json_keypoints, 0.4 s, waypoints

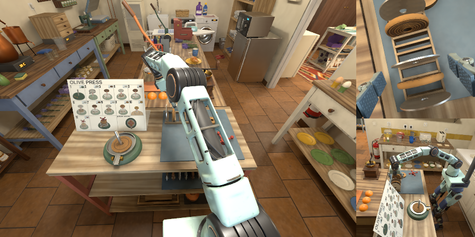R 666 79 145, -3 -41 -91, -100 6 0, 105. Base. Camera 2 128 657, 71 -6 -70, -9 -100 0
{"arm": {"points": [669.3, 128.2, 254.4, 728.1, 74.9, 144.8, 603.6, 82.4, 145.4]}, "base": [0.0, 0.0, 0.000]}

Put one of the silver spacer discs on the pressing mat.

{"arm": {"points": [671.3, 123.3, 237.4, 730.1, 61.2, 132.6, 605.6, 68.1, 132.9]}, "base": [-0.1, 0.0, 0.000]}
